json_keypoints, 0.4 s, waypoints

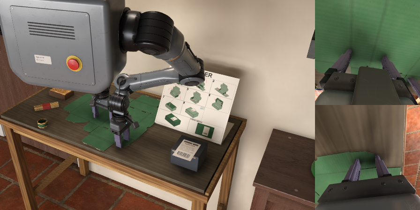R 256 -57 29, 6 -2 -100, -95 30 -6, 45. L 406 90 30, 1 0 -100, -31 -95 0, 92. Base. Camera -844 -468 927, 83 19 -52, 24 -97 2
{"right": {"points": [249.6, -54.8, 148.7, 287.3, -66.3, 30.9, 225.6, -47.0, 27.0]}, "left": {"points": [404.8, 90.9, 150.4, 389.2, 36.9, 30.5, 423.7, 143.8, 30.4]}, "base": [0.0, 0.0, 0.000]}

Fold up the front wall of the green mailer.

{"right": {"points": [253.2, -57.1, 153.4, 292.5, -69.0, 36.1, 231.4, -49.8, 31.3]}, "left": {"points": [398.7, 90.7, 138.4, 380.2, 36.6, 18.4, 416.6, 144.6, 18.3]}, "base": [0.1, 0.0, 0.000]}
